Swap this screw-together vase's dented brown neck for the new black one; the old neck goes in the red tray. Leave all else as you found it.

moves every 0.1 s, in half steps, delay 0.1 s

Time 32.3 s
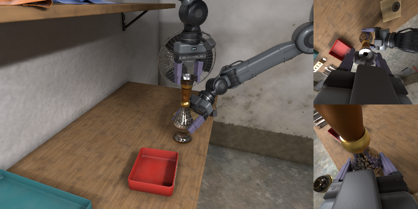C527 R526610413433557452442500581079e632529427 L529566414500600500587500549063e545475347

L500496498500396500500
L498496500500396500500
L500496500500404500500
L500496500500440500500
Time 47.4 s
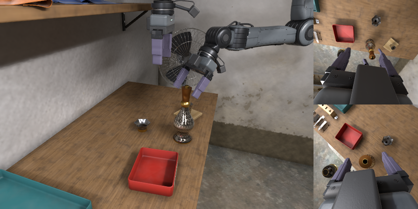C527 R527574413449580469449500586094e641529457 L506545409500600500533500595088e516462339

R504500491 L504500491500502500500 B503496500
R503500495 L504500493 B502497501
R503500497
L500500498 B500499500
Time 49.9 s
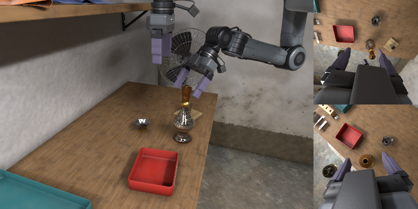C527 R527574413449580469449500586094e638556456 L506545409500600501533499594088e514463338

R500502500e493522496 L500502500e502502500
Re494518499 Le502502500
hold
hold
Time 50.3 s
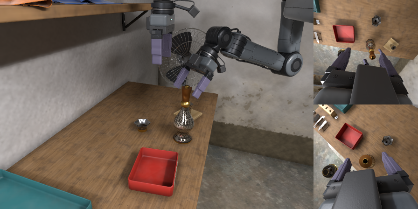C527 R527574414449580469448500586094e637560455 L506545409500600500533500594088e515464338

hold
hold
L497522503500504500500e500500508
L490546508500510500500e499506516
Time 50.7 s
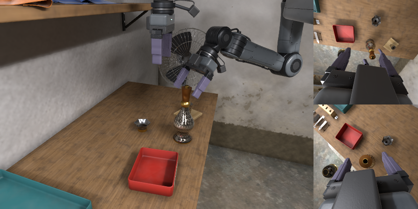C527 R527574413449580469448500586094e637560455 L506547409500600500535500594088e515464338

L485570513500516500500e495530523
L484586519500520500500
L485598523500524500500
L486598526500526500500
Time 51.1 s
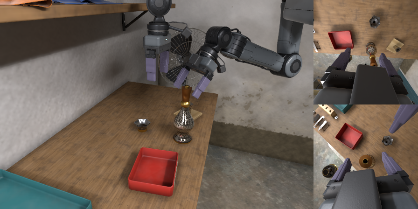C527 R527574413449580469449500586094e637561455 L502565413501600500548500588088e514473345

L485598530500528500500
L484598533502530502500
L486596536502532502500e509544553
L484594535500534500500e513546562
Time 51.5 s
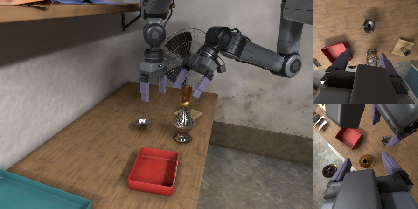C527 R527574413449580469449500586094e637561455 L499587420500600500567500574088e515484357

L478592534500534500500e518550565
L477586530502530500500e521548562
L479566522502524502500
L482546515502518502500
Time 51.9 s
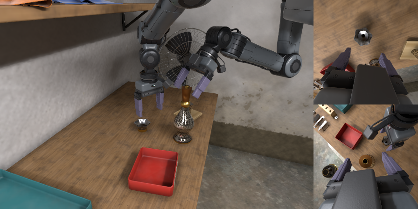C527 R527574414449580469449500586094e637561455 L495605427500600500582500557088e519494370

L490522506
L498506502
L500500500500500500500
hold
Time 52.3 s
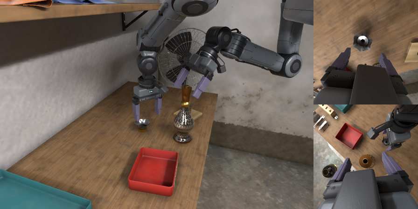C527 R527574413449580469448500586094e637561455 L494608427500600500584500554088e521496372

L498502502
L489514504
L480530508
L476544509
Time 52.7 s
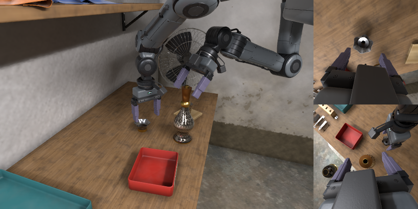C527 R527574413449580469448500586094e637561455 L491611428500600500584500554088e523500376

L478552507
L487546503
L496534501
L498518500
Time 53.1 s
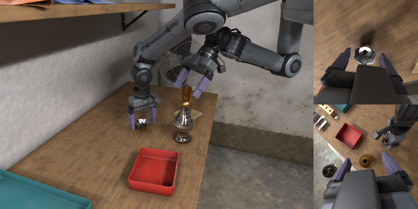C527 R527574414449580469449500586094e637561455 L488621429500600500584499554088e531509384

hold
hold
L500500500
L500502500500500500460
L500500500500500500460
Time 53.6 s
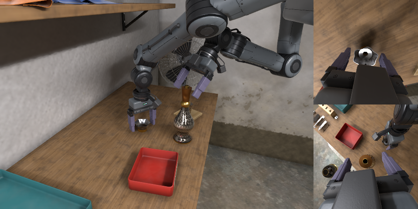C527 R527574413449580469448500586094e637561455 L488622429500600500584500554088e532510385

L500500500500500500460
hold
hold
L502500500500500500460
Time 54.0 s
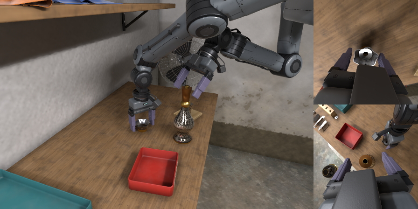C527 R527574413449580469448500586094e637561455 L488622429500600500584500554065e532510385

L502500500500500500490
L500500500500500500490
L500500500500500500490
L500494500
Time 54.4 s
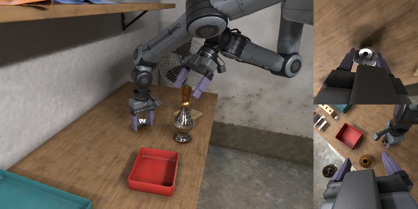C527 R527574413449580469448500586094e637561455 L488622429500600500584500554063e531510385

L500486500
L498476500
L500466498
L510454490498498500500
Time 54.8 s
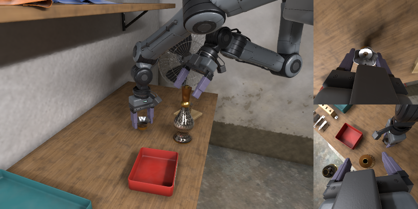C527 R527574413449580469448500586094e637561455 L488617429500600500584500554063e527505381

L518444482500496500500
L526430473500496498500
L532418468500496498500
L531414470500496500500
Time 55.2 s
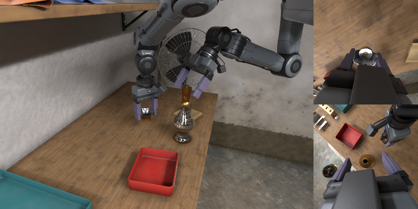C527 R527574413449580469448500586094e637561455 L494602424500600500583500556063e518494365

L529412471500494498500
L524408477498494498500
L514406481498494498500
L507406485498492498500e493436474
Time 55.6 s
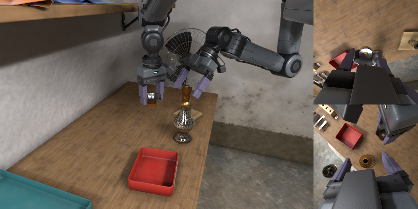C527 R527574413449580469448500586094e637561455 L498581419500600500580500560063e514482353

L502406490498492500500e496420481
L497406495500490500500e504412493
L494412499500488498500e508416500
L498432502500490498500e510434502
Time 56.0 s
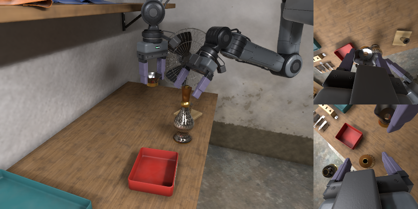C527 R527574413449580469448500586094e637561455 L498561417500600500575500566063e515464351

L502454502500492500500e507460504
L502478500
L500492500500498500500
hold
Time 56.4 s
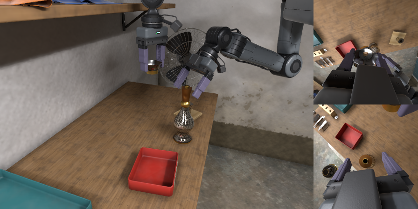C527 R527574413449580469448500586094e637561455 L498554417500600500573500569063e516459350

hold
R500500500500500500460
R500500500500500500460
R500500500500500500460
R500500500500500500460
R500500500500500500460
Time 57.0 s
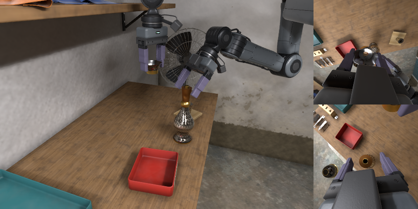C527 R527574413449580469448500586067e637561455 L498554417500600500573500569063e516459350

R500500500500500500460
R500500500500500500460
R500500500500500500460
R500500500500500500460
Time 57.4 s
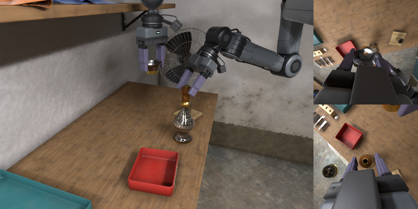C527 R527574413449580469448500586040e637561455 L498555417500600500573500569063e516459350

R500500500500500500464
R500498500
R500490500
R498476500
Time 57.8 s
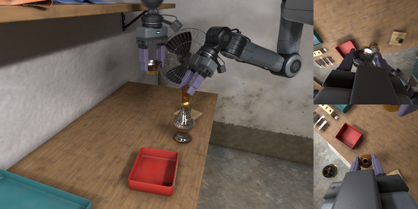C527 R527574413449580469448500586036e636561455 L498555417500600500573500569063e516459350

R498458500
R500444500
R500430500
R497426493
